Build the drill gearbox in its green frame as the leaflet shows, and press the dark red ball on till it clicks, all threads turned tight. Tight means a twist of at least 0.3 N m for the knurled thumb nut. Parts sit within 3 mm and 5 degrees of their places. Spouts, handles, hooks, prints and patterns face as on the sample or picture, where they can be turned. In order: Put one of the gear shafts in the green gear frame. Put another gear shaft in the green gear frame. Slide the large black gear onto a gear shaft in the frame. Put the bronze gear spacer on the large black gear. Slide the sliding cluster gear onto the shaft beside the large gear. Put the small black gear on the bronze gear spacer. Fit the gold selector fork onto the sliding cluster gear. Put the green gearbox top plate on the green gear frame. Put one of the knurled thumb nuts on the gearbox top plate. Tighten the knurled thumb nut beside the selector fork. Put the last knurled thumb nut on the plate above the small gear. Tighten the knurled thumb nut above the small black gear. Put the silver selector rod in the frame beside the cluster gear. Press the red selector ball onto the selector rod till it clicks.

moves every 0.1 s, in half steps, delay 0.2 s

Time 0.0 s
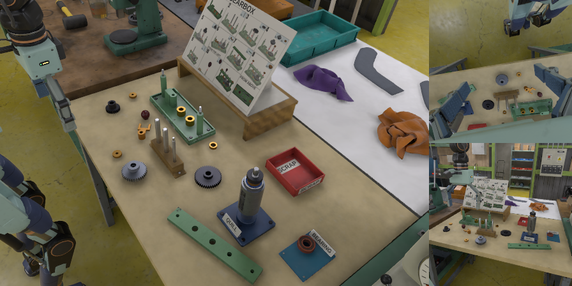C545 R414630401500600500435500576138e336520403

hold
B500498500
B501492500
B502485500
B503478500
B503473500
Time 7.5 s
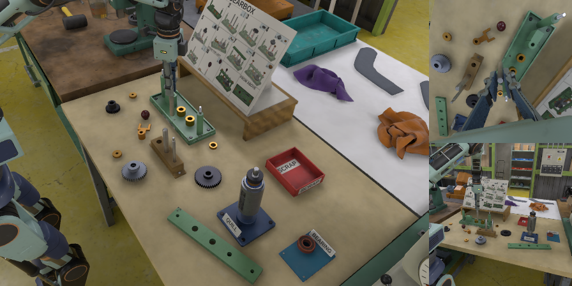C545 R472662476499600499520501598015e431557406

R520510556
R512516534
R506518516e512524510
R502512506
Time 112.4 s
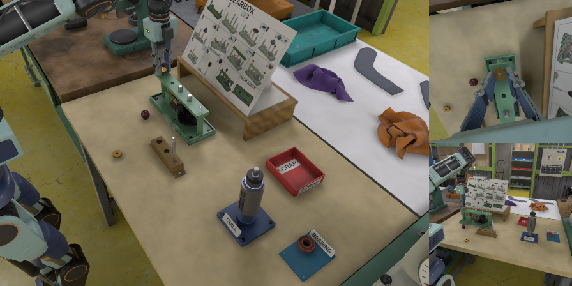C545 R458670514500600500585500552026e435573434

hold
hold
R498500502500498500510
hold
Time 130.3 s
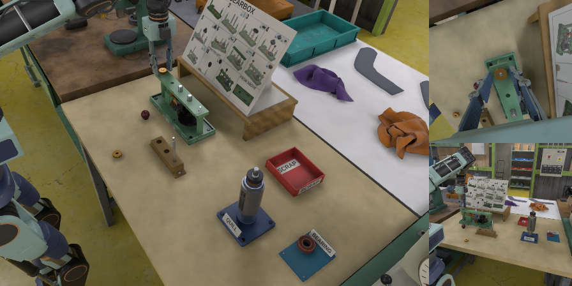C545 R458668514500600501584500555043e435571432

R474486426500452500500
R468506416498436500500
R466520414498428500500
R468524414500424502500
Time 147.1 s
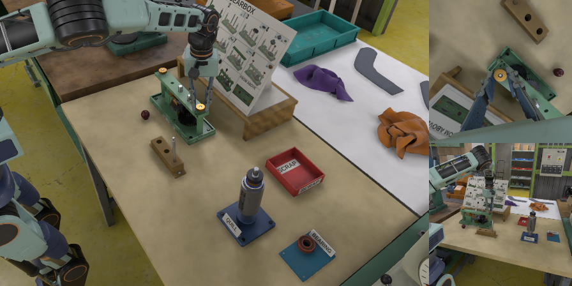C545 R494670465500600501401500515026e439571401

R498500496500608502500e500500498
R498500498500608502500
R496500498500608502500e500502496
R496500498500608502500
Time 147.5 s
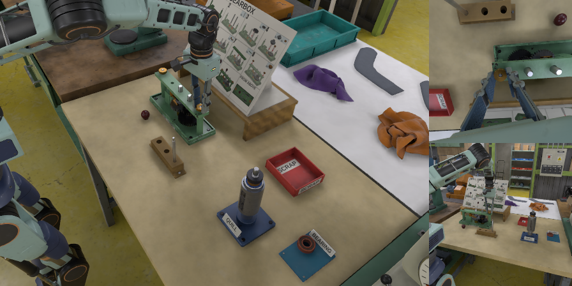C545 R494670464501600501443500582026e439570403

R496500498502608502500e502504492
R496500498502608500500
R496500498502608502500e502504494
R496500500502608502500
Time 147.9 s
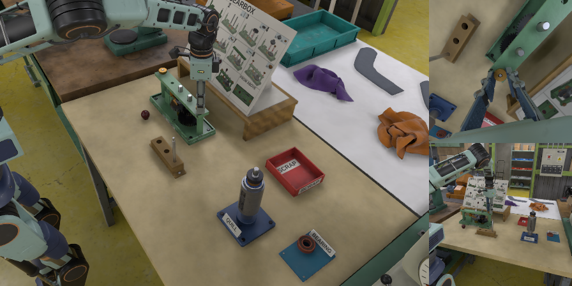C545 R494670464501600500520500598026e439570403

R496500500502608500500e502504494
R496500500502608500500
R496500500502610500500e500502492
R498500500502608500500
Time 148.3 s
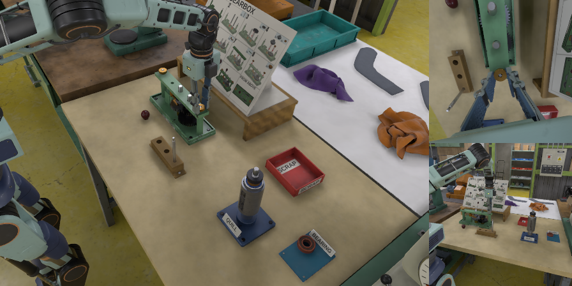C545 R494671464500600500584500554026e439570403

R498500502502606500500
R498500502502572498500
hold
R498500502500506500500
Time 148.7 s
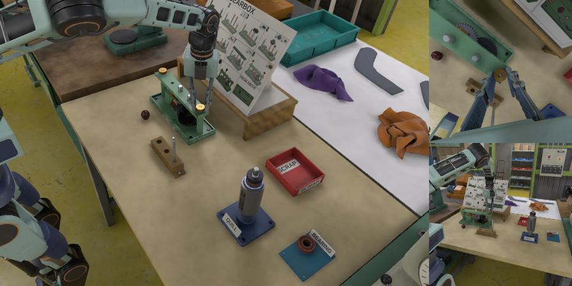C545 R494671464500600500599500487026e438569404

hold
hold
R498500502500498500510
hold
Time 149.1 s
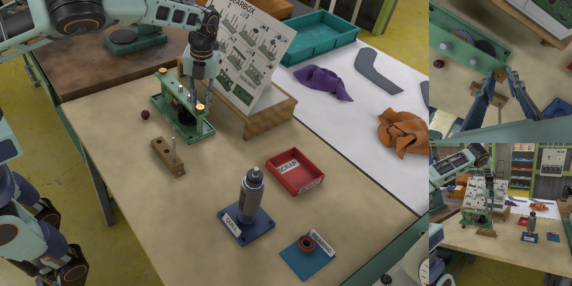C545 R494671464500600500599500484026e438568404

hold
hold
R502500498500498500500
R502500498500462500500
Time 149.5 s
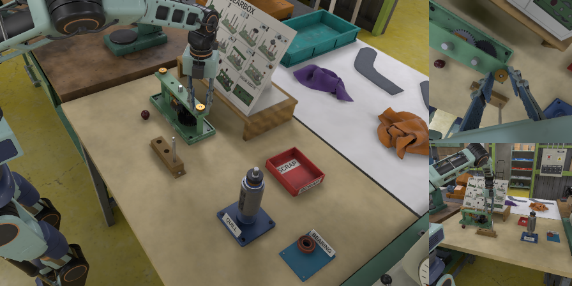C545 R494671464500600500599500484037e438568404

R500500500500414498500
R500500500500390500500
R500500500500384500500
R500500500500384500500
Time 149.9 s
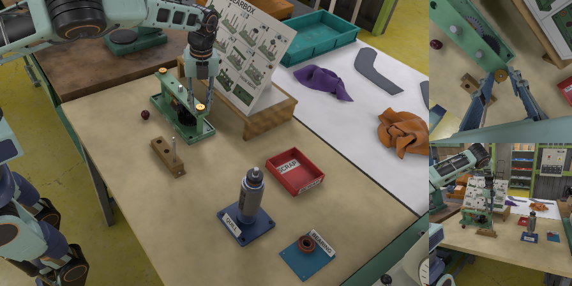C545 R494670464500600500593500536037e439571401

R500500500500384500500
R500500500500382500500
R500502500500382500500
R500502500500384500500
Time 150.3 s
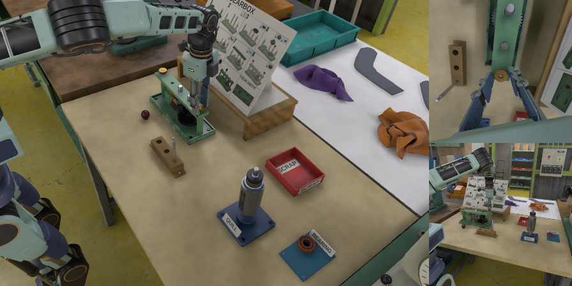C545 R494670464500600501532499595037e441576397

R500500500500384500500
R500500498500382500500
R500500500500382498500
R500500502500382498500e502504498
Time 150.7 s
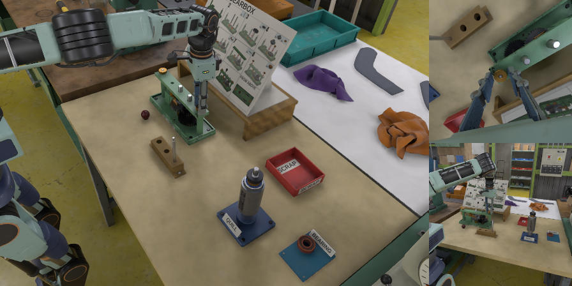C545 R494670464500600501449499586037e442581395

R500500502498382500500
R500500500498384500500e500504500
R500502500500384500500e498494502
R500500498500384500500
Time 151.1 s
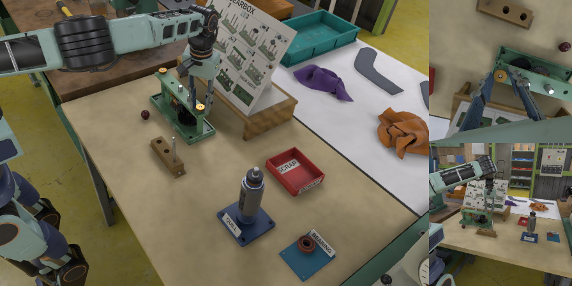C545 R494671464500600501401500515037e443582394

R500498500500384500500e498498498
R500500500500384500500e498498500
R500500500500384498500
R500500502500382498500e500500500
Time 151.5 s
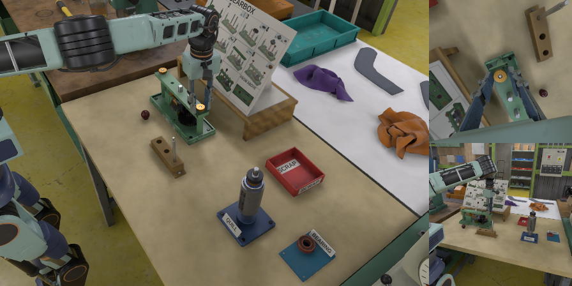C545 R494671464500600501424500435037e442582394

R500500500500384500500
R500500500500384500500e502504500
R500502498500388500500e498492502
R500500500500424498500
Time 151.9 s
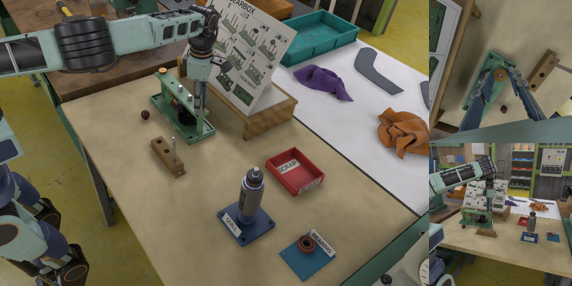C545 R494671464500600501502501400037e443583394

R498500502500468498500
R500500500
hold
R500498500500502500463
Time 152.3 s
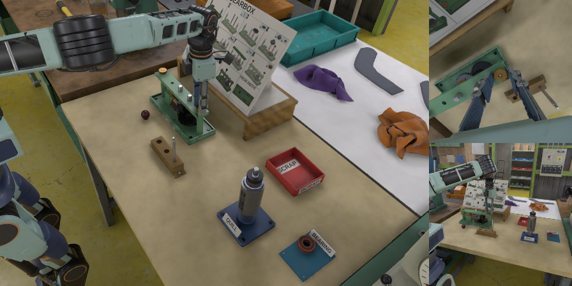C545 R494671464500600501536501407037e442582394

hold
hold
hold
hold
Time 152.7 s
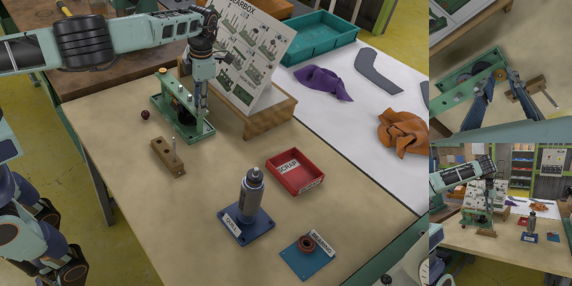C545 R494670464500600501536501407027e442582394

hold
R500500500500502500500
R500500500500536500500
R500500500500578502500
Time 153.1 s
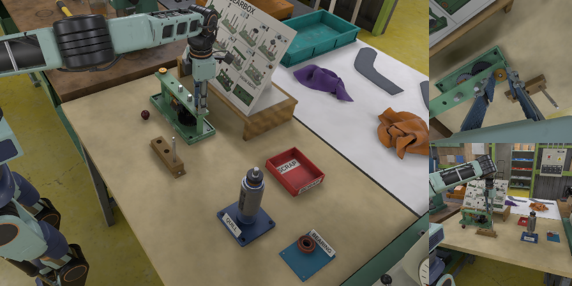C545 R494670464500600501535501406027e442582394

R502500500500602502500
R502500500500608500500
R500500498500608500500
R500500498500610500500e492476514
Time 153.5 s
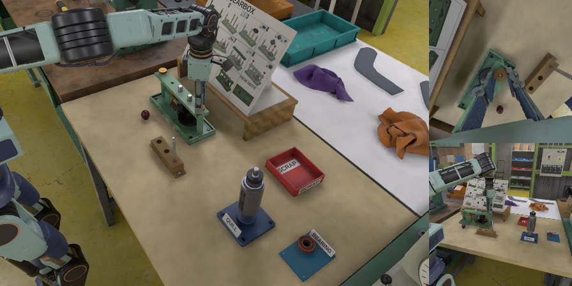C545 R494670464500600501469501405027e442579396

R500500498500608500500
R500500498500608500500
R500500498502608500500e492476514
R500500496502606500500
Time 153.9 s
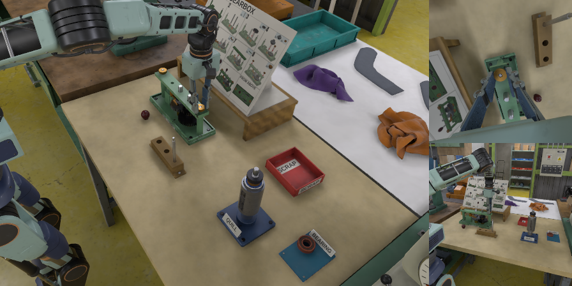C545 R494671465500600500410500457027e440574399

R500500496500608500500
R498500496500610500500e498492504
R498500496500608500500
R498500496500606502500e500500500
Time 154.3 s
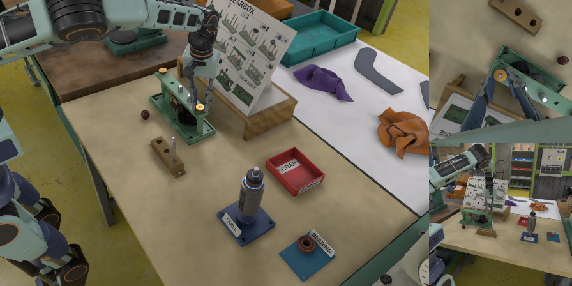C545 R494671465500600501407500536027e439571402

R498500498500608502500e500502498
R496500498500608502500e500502496
R496500498500608502500e500500498
R496500498502610502500e500500496
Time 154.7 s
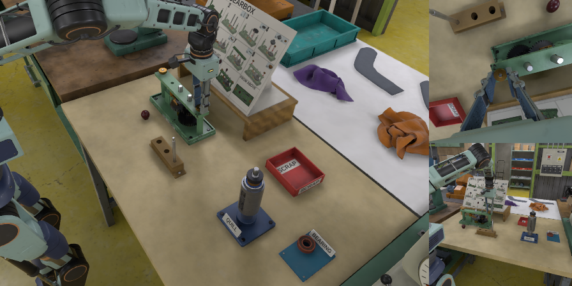C545 R494671464501600501460500592027e439570402

R496500498502610502500e500500498
R496500498502606502500e500502496
R496500500502608502500e502506492
R496500500502608500500
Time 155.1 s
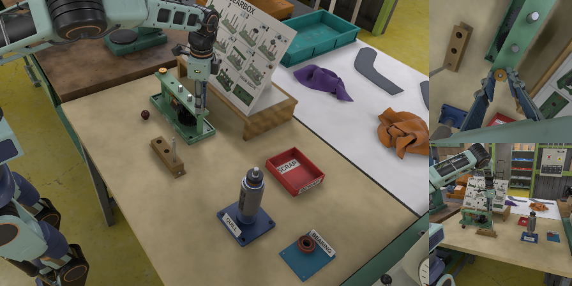C545 R494671464500600500539500592027e439570403

R496502500502608500500e500500494
R496500500502608500500
R498500500502606500500
R498500502502604500500
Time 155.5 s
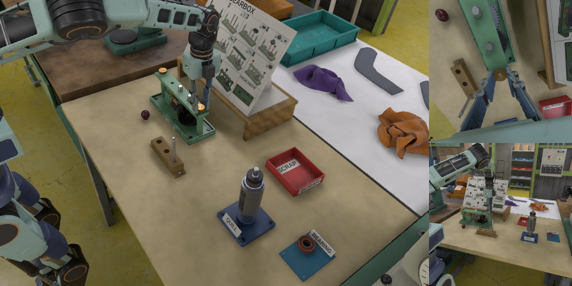C545 R494671464500600500594500535027e439570403

R498500502502570498500
R498500502502530498500
hold
hold
